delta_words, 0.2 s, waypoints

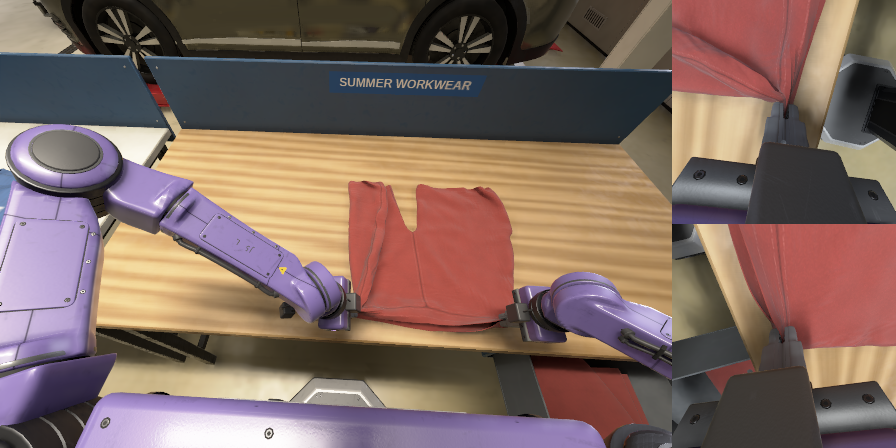R 376 600 171, 2 99 17, 6 -17 98, 4. L 31 600 192, 34 93 15, -3 17 -99, 4. Base. Head 3 54. Camera 1471, 0 81 58, 100 0 0

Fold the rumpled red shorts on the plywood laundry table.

R left 1 down 9 near 25 tipnear 4 close 2 L left 2 down 9 near 27 tipnear 4 cw 1 tipleft 1 open 2 B500500500
